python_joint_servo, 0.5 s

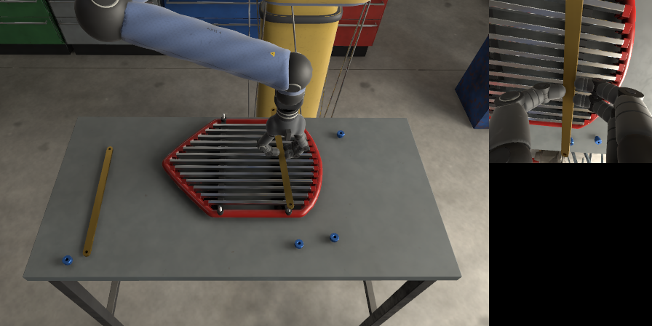R joints 79 34 -110 120 -71 -21 80, 547 -108 942, 1 1 -100, -9 100 1, 12, tips 0 -20 159, 15 15 160, -15 15 160. Torso joints 929. Base. Camera 1266 -232 1881, -59 1 -81, -1 100 1
arm.servo_j([1.387, 0.585, -1.913, 2.101, -1.245, -0.365, 1.393])
arm.gripper.move(0.012)
arm.move_thumb(0.000, -0.020, 0.159)
arm.move_index(0.015, 0.015, 0.160)
arm.move_middle(-0.015, 0.015, 0.160)
torso.move(0.929)
base.move(0.000, 0.000, 0.000)

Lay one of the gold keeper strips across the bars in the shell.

arm.servo_j([1.361, 0.562, -1.918, 2.103, -1.234, -0.392, 1.493])
arm.gripper.move(0.000)
arm.move_thumb(0.000, -0.001, 0.147)
arm.move_index(0.015, 0.001, 0.152)
arm.move_middle(-0.015, 0.002, 0.152)
